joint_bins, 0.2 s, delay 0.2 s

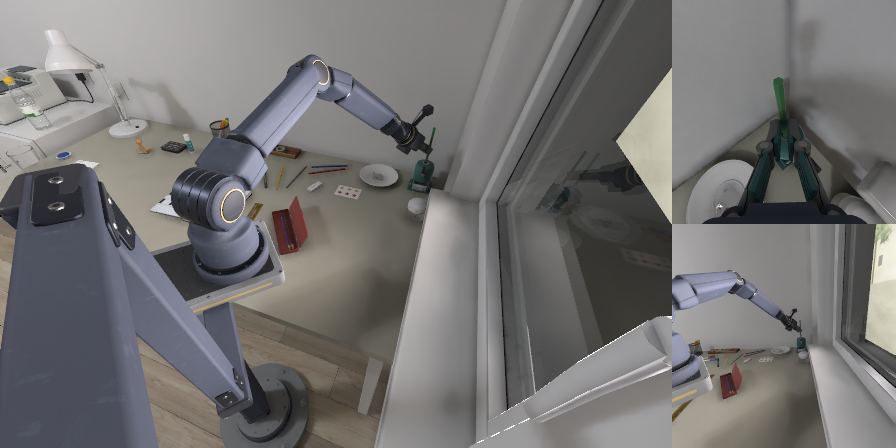R joints -42 71 -31 65 -26 -1 -117, 780 265 164, 80 10 -60, 12 -99 -1, 7. Camera 144 -386 659, 30 64 -71, 91 -42 0

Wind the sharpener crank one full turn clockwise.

128 128 128 128 128 128 128 74
